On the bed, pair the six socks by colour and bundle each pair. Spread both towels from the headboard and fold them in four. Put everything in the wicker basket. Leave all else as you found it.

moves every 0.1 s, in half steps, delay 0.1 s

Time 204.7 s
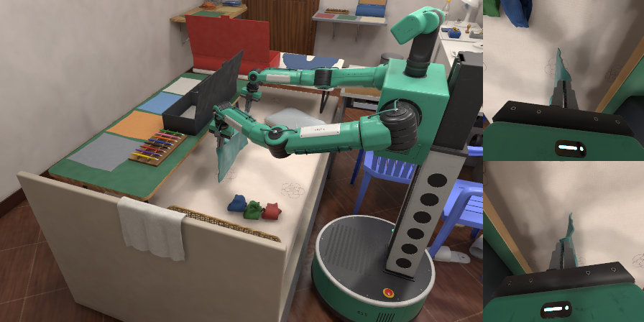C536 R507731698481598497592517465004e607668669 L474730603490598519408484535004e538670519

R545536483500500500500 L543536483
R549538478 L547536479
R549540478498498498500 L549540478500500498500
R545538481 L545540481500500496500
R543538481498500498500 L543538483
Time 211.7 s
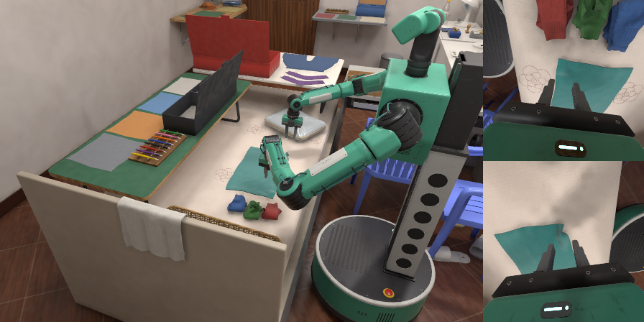C536 R570760675497600493594501465036e663685691 L536760579504599513406499535036e547699480

R510424495 L510426495
R508446495 L508446495
R504472498 L504470496
hold
hold
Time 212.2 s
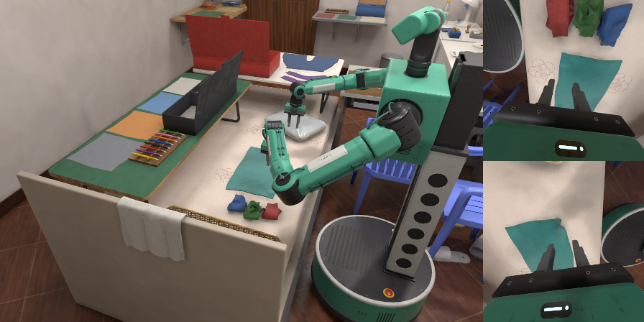C536 R572741674497600493594501465036e666679694 L538741579504599513406500535036e543693479

R502498498
hold
R502504498 L502506498
R500516498e494514500 L502518498e500518502
R500532498e494530500 L502532498e500534502
R500542498e496544500 L500542498e500544502
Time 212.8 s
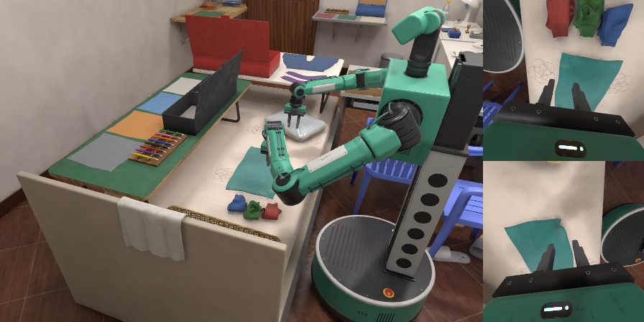C536 R572743674497600493594500465036e666680694 L538743579505599513406500535036e543694479

R502552498e496548498 L500550500e502548502
R502550498e496550498 L502552500e502548502
R502544498e496548498 L502546498e500546502
R500542498e496548498 L500544498e500544500
R502544498e496546498 L500542498e500544502
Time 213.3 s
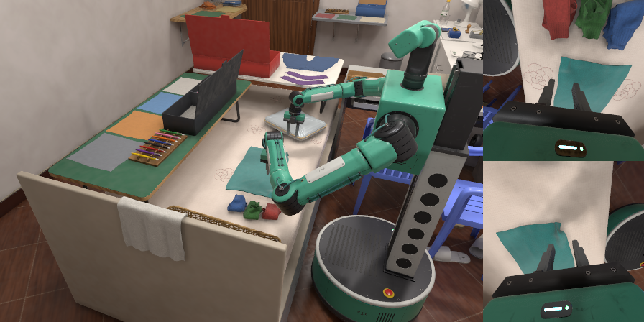C536 R572755674497600493594500465036e666691694 L538756579505599513406500535036e543706479

R502540498e496544498 L500540498e500544502
R502536498e496542500 L500538498e500542502
R500538498e496544498 L502540498e500544502
R500540498e496546498 L502540498e500542502
R500540498e496544498 L502540498e500542502
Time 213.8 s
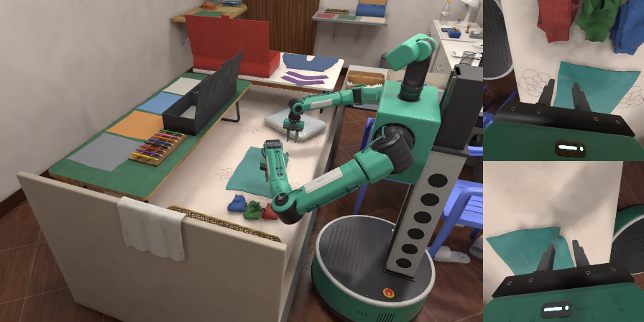C536 R572767674497600493594500465036e666702694 L538767579505599513406500535036e543717479

R500538500e496542500 L500538498e500540502
R502538500e496542500 L500540498e500542502
R502532498e498542500 L500534498e498540502
R502522498e496536500 L502522498e496534502
R500508498 L500508500
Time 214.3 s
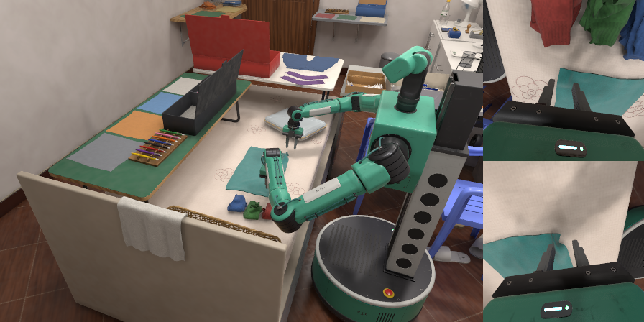C536 R573777674497600493594500465036e666713694 L538778579505599513406500535036e543728479

L500500500
hold
hold
hold
R496506498498500500497 L500506500500500500497
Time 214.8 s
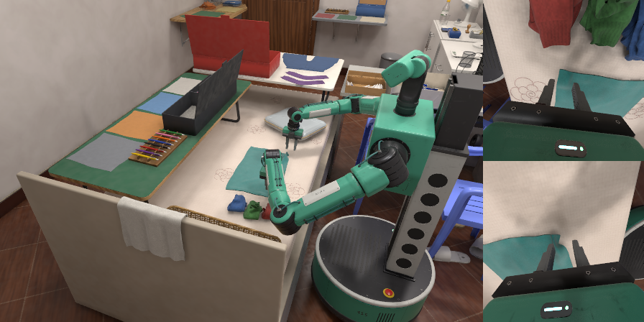C536 R572778674497600493594500465036e666715694 L538779579505599513406500535036e543730479

R492512499 L500514500
R486520499496500500500 L498522502500500500497
R482526499496500502500 L496528504
R478530498496500502500 L494530504
R480530497496500502500 L496530504
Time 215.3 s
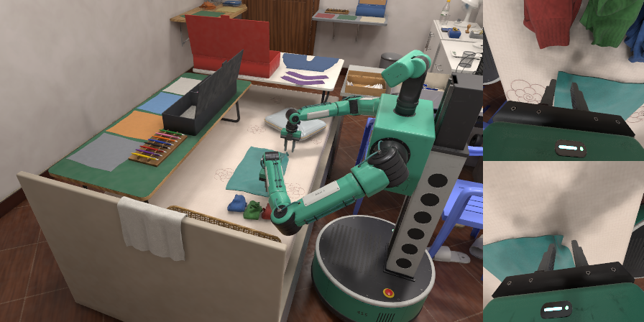C536 R570783674496599490594500465033e663718693 L537783579505599513406500535030e544732480

R482522499496500502500 L496524502
R488516499 L498518502
R494506498
R500502498500500500500
hold
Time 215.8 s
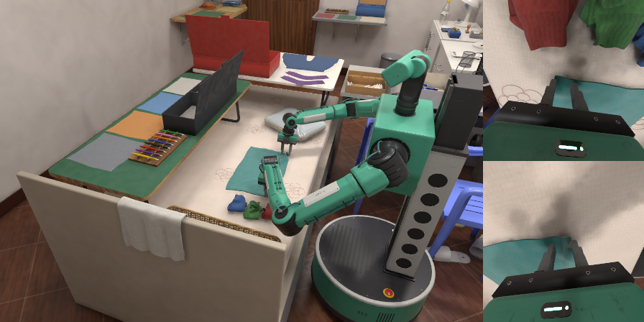C536 R566789674495599487594500465033e660721691 L536789580505599513406500535030e545734481

R500498500
L500500500
L500502500
R502502498 L502504498500502500500
R502504498 L502504498
R500504498 L500504498
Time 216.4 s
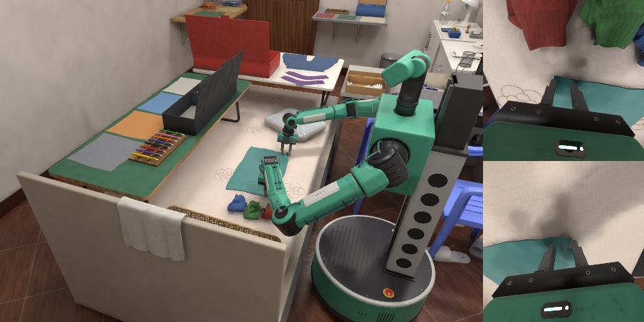C536 R566789674495599487594500465033e660721691 L536789581505599513406500535030e545734481

R500504498500500500497 L500504498
R500504498500500500496 L502506498
R502504498 L502506498
R502504498 L500506498
hold
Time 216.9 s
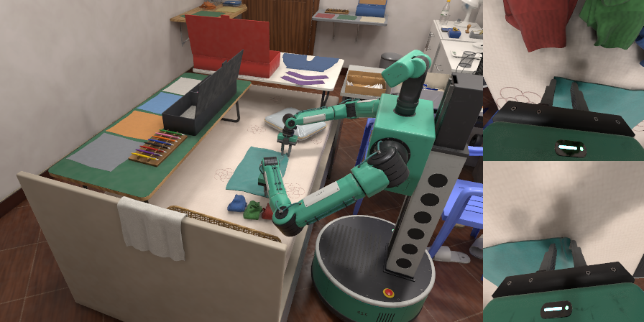C536 R565790674495599487594500465030e660722691 L536790580505599513407500536030e546734481

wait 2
R502504498500500500497 L500506498500500500497
R500504500
R500504500500500498497 L498504500500500500497
R498502500 L498504500
R498504500500500498497 L498504500500498500497
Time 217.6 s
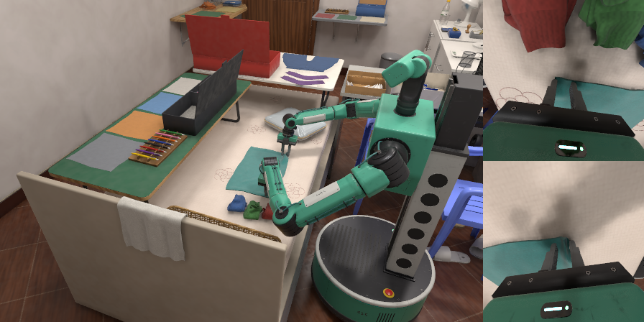C536 R565790674495599487594500465024e659722691 L536791581505599513407500536026e546734482

R498504500500500500500 L496504500
R498502500500500500497 L496504500500500500497
R496504500
R498504500500500500497 L498504500500500500497
R496502500 L496504500
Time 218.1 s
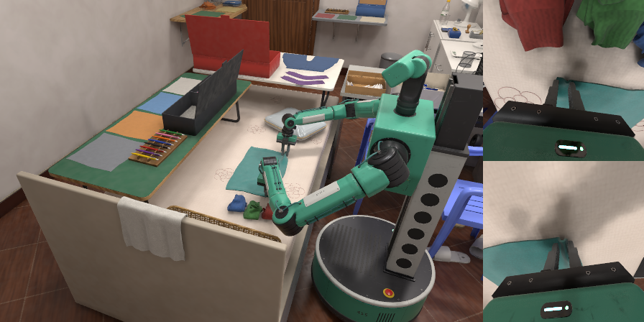C536 R564790674495599487594500465018e659722690 L535791581505599513407500536020e545734482

R498502500500500500497 L496502500500500500497
R496504500 L496504500
R498502500500500500497 L496504500502500500497
R496502500 L496502500
R498504500500500500497 L496504500500500500497
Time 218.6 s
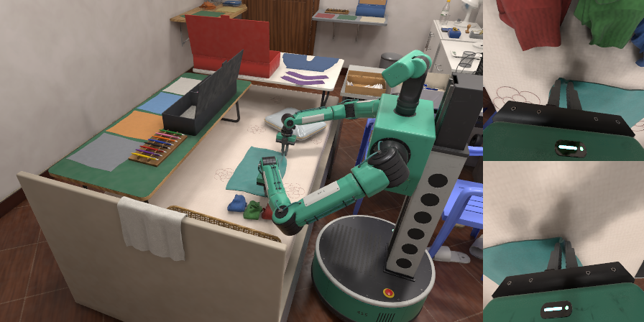C536 R564790675495599487594500465009e658722690 L535791581505599513407500535013e545734482

R496504500 L496504500
L496502500500500500497
hold
hold
R500502500500500500507
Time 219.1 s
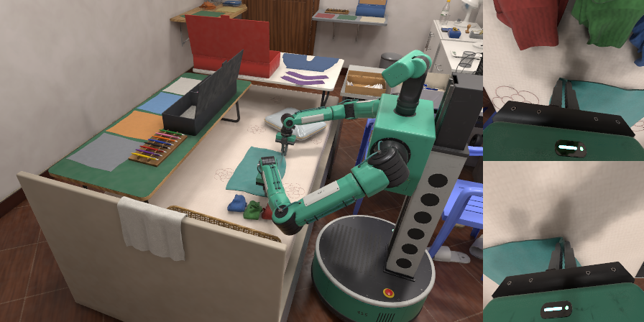C536 R563790675495599486594500465006e657722690 L534790581505599513407500536007e545734483

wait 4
R500504500500500500504 L500504498500500500497
hold
L500504498
hold
hold
L500504498500500500504
hold
hold
R496492500502500498500 L496492500
R492480501502502496500 L492478503498500496500
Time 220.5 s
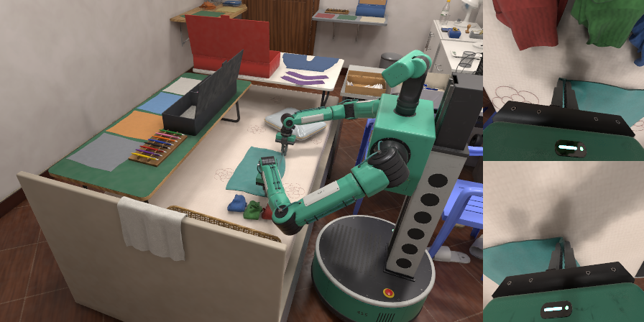C536 R563790675496599486594499465006e657722690 L534790581505599513407500536004e545734483

R486466503502502494500 L484460505498500494500
R482456505501500492500 L478450508497500492500
R476454506503500490500 L473450510497500492500
R472458506503500488500 L467456514495500490500
R469462510501500486500 L461460515495498488500
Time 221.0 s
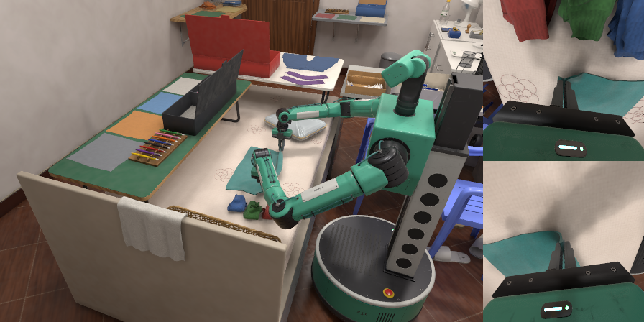C536 R558781676502599488593494464006e651720690 L528780584511599511407507536004e542729486

R465466513501500484500 L457462517495500486500
R461470515501500484500 L453468517495500486500
R457476515501498484500 L451474520495500488500
R455484515501498484500 L449484518495500488500
R455492515501498486500 L449494518495500488500
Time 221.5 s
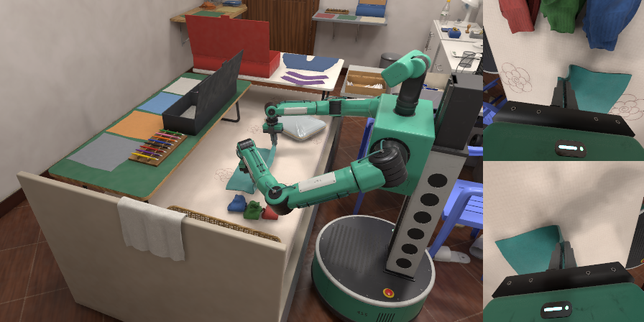C536 R548774680517598488592480465005e634716685 L516773589523597506408520535004e539722498

R455498517503500488500 L449500518495500488500
R455500517503500488500 L449502520495500490500
R463502515503498488500 L457504515497500492500
R473500510503498492500 L469504508498500496500
R488498505 L484502503
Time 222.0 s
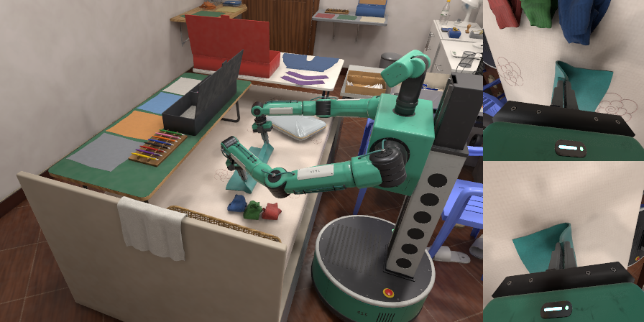C536 R538775684527595489589470466005e614711673 L505773593533595503411530534004e539715514

L496498500500500500500
R502498500
hold
hold
hold
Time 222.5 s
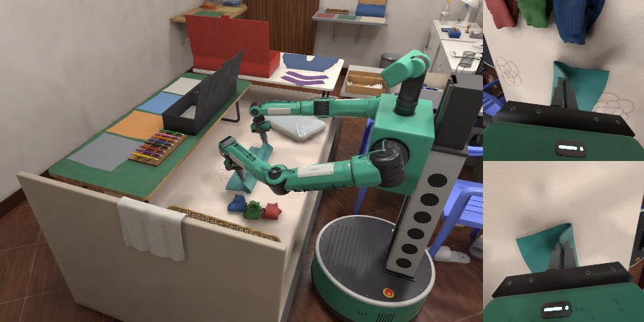C536 R536775685529595490589470466005e611710671 L502774594533594502411531534004e539714517

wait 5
R494500500 L492502501502500502500
R484504505502500504500 L482508505502498504500
R475510508504498506500 L473514508504498506500
R471516510507498508500 L469520510507500508500
R469520510509498509500 L467524510509500509500
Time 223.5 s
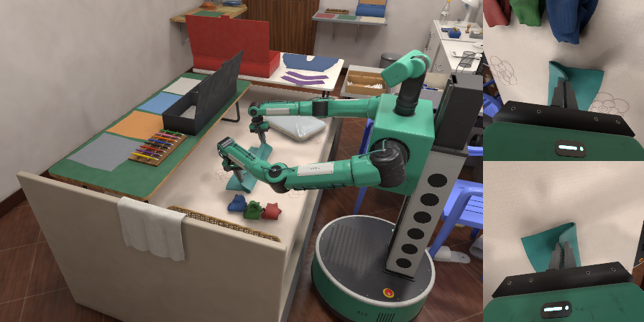C536 R533776686527596491590472466005e608709668 L499776595531595504410528533004e540713520

R473524510509500513500 L471528508511498511500
R477528510509500515500 L474532506511498515500
R483530509509500515500 L478536504511498515500
R486526505509498513500 L484530503509500513500
R494520504507500510500 L490522501507500510500
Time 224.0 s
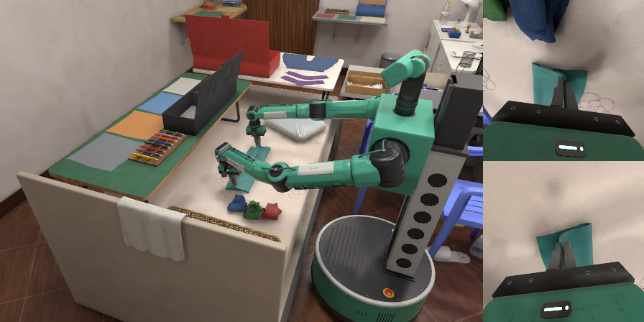C536 R525784689517599498592484465005e604710664 L491784597521597513408516535004e542715522

R498508500502500506500 L496510500504500506500
hold
hold
hold
hold
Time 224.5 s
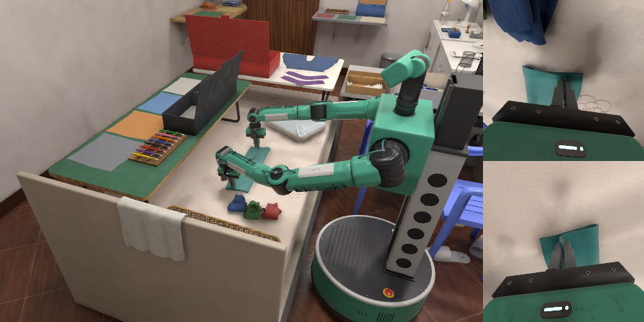C536 R524787690512599500593489465005e606712665 L489787597517597516407511535004e542717521

hold
hold
R504498498
hold
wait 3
R496496500502500504530 L496498500502500504531
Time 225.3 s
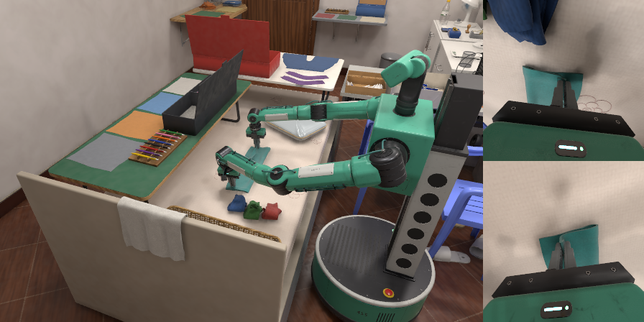C536 R525787689512599500593489465005e606712665 L490787597517597516407511535004e542717521

R488494503505500508500 L490498503503500508500
R486492505505500510500 L486496503503500510500
R484492505505500510500 L484492505505500510500
R484490505505500510500 L482488505505500510500
R482486503505500510500 L482486503505500510500
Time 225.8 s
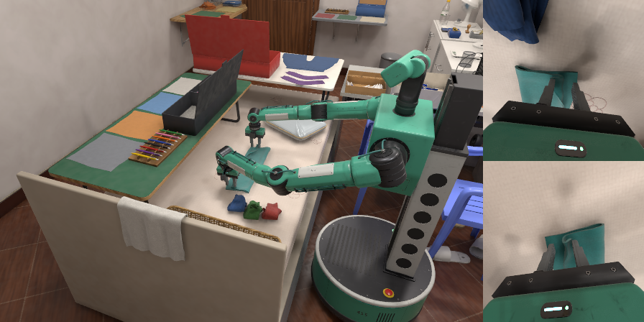C536 R522786691507600503593494464035e607712665 L487787598512598517407506535035e542717520

R488482505505500508500 L486482503503500508500
R492478503503500508500e498488506 L490478503502500506500e494484502
R494472502502500506500 L494470502502500506500
R496468500502500506500 L496468500
R500476498 L500478500502500502500
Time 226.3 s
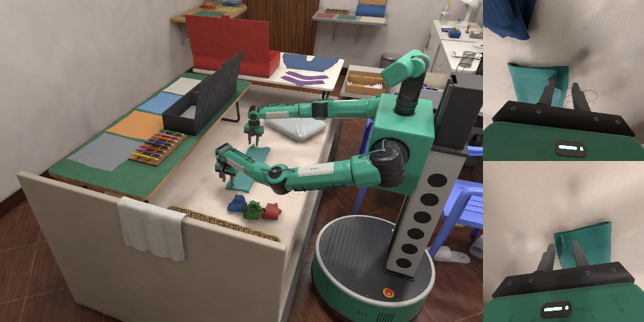C536 R518783692500600506593502464035e608710668 L483783600506598520406498535035e540714518

hold
hold
hold
R504494498498506500505 L506492494498500500500
R506492496496514500500 L509484489
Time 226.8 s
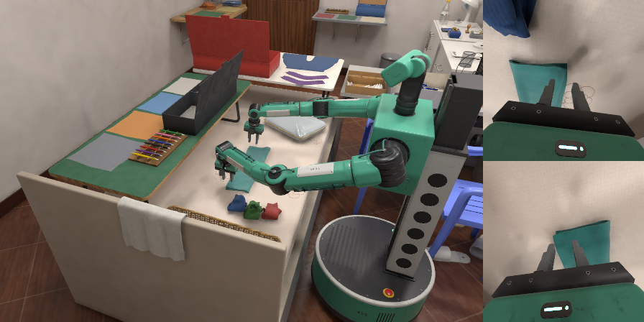C536 R518779692498600507593504464035e609710669 L483780600504598521406497535035e539714517

R510490495494524502500 L511476483496500500500
R512490495494532502500 L513472481496500500500
R512490497492536503500 L510466477496500500500
R512490495492536503500 L510466473496500498500
R512492495492536503500 L506464469496500498500
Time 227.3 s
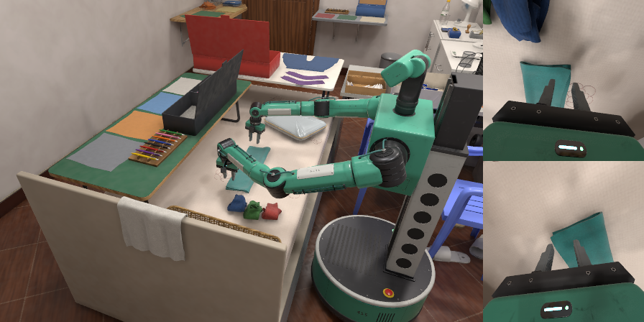C536 R519777692498600502583503444040e612710671 L485774596504598518407497535035e537713511

R512492495492536503500 L506464469496500498500
R512494497492536503500 L502462468496500500500
R510494495492536505500 L500462468496500500500
R510496495494534504500 L495460464494494498500
R510498495496534504500 L495460462494486498500
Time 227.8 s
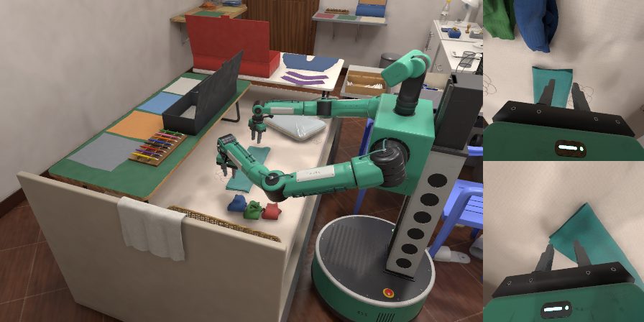C536 R522776691495600497560500420040e616713674 L485765589504599514406499535035e535711503

R510498495498536504500 L493460460494482500500
R508498495498536506500e517506511 L491460457496482500500
R508498497500536506500 L489458453496482500500
R508500497500536506500 L486456449494480500500e490476469
R508500493498536506500 L484456445494480500500
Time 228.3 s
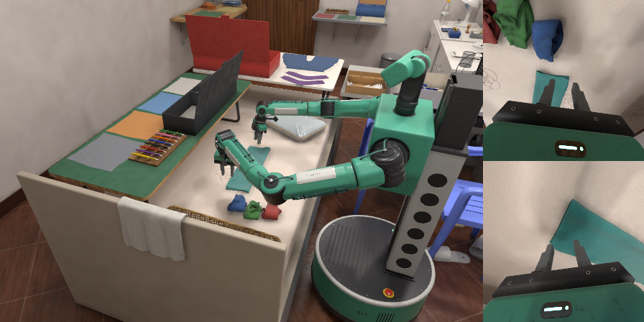C536 R524776691490599497535501406040e622715678 L484756579503599510403500523035e532707495

R508502497498536506500 L482456441494480500500
R508502495498536504500 L482454439496480500500
R508502495498534504500 L481452435496480500500
R508502497500534506500 L479452431494480500500
R508504497500536506500 L477452427494480498500
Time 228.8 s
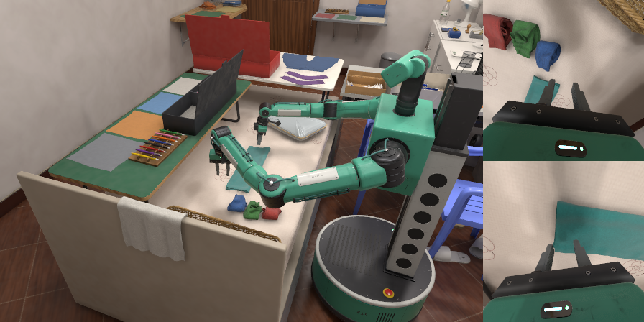C536 R525777690485599501503501400040e627718679 L479745565500600506400500505035e530702484

R506504498498536506500 L475450428494482500500
R504506498498534506500 L475452426496482500500
R504506498498528504500 L479458437496484500500
R504504498500520502500 L485468453496488500500
R502500498500512502500 L492482476
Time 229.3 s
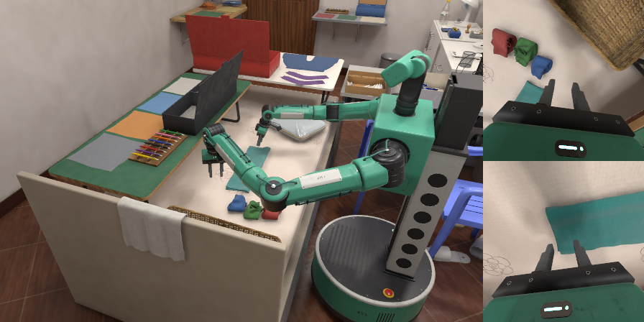C536 R527779689481598506470500405040e630721680 L472732545500600501401500486035e530696474

R502500498
hold
hold
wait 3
R500498500
hold
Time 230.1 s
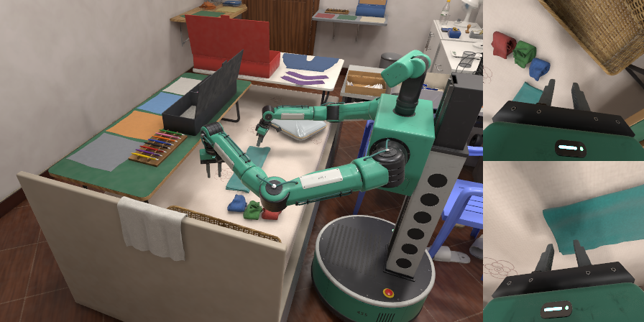C536 R527779689480598507465500406040e631722680 L471730542500600500401500484035e530695473

hold
hold
R502506500498498500505
R502516500496496500500
R502528500492492503500
R502532502490492505500
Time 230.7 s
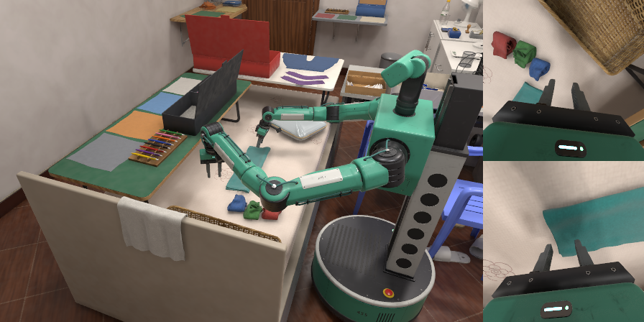C536 R527782689480598505467498406045e631723679 L471730542500600500401500484035e530695473

R502530502492492505500
R502522500494494502500
R502510500
hold
hold
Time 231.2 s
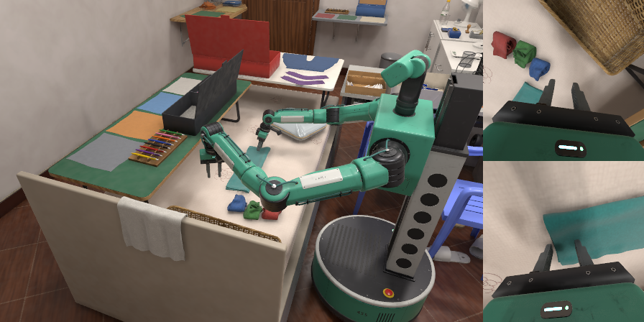C536 R527788690478598498472492404045e631725678 L471730542500600500401500484035e530695473

hold
R500500500
R500502498
R500504498
R502504500
R502504500
R502504500
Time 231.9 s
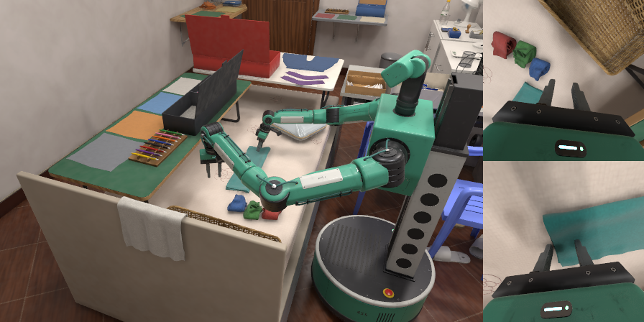C536 R527789690478598498472492404045e631726677 L471730542500600500401500484035e530695473

R502504498
R502506500
hold
R502504500500500500497
R502504500500500500490
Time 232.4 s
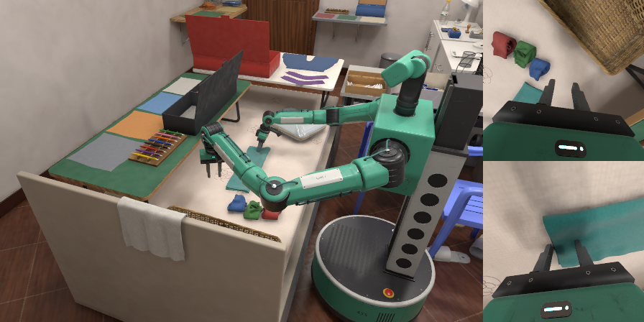C536 R527790690478597498472491404046e631726677 L471730542500600500401500484035e530695473

hold
R502504502502500500509
hold
hold
hold
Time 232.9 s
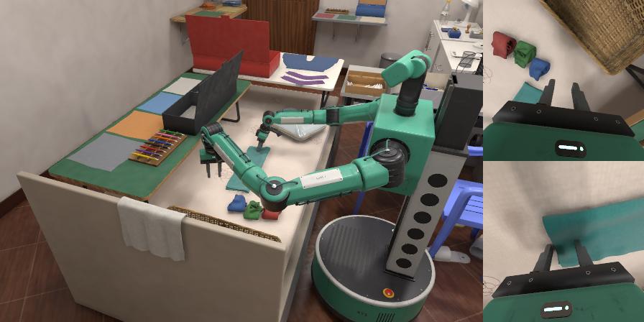C536 R527790690477597498472491404045e631726677 L471730542500600500401500484035e530695473

hold
R502504498500500500497
R502502496
R502502498502500498497
R502504496
R502504496502500500497
hold
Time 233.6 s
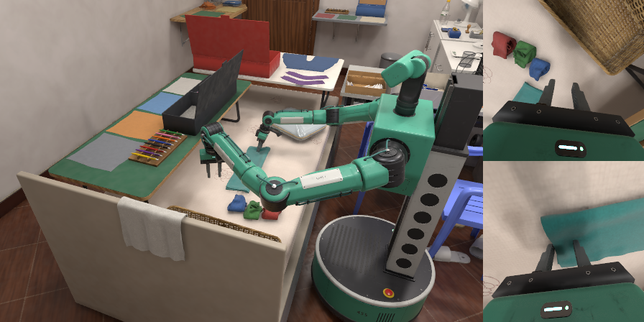C536 R527790689478598498472491404039e630726677 L471730542500600500401500484035e530695473

R502506496500500500497
hold
R502504496500500500497
R502504494
R502506496502500498497
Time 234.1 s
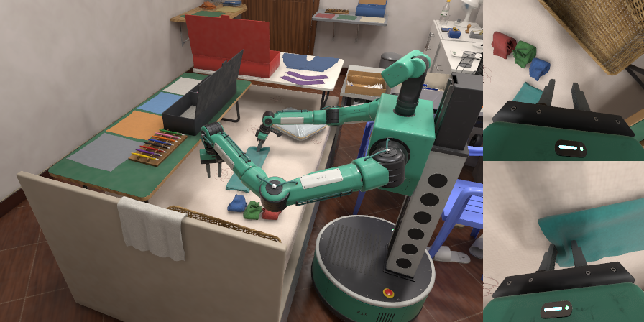C536 R526790688477597497472491404031e631726677 L471730542500600500401500484035e530695473

R502506494
R502506494500500500497
R500506494500500500500
R502504496500500500497
R502504494
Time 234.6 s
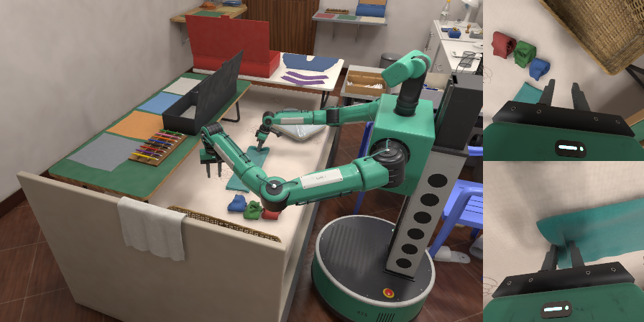C536 R526790688477597498472491405025e630727677 L471730542500600500401500484035e530695473

R502506494502500500497
hold
R502506494500500498497
hold
R502506494500500500497
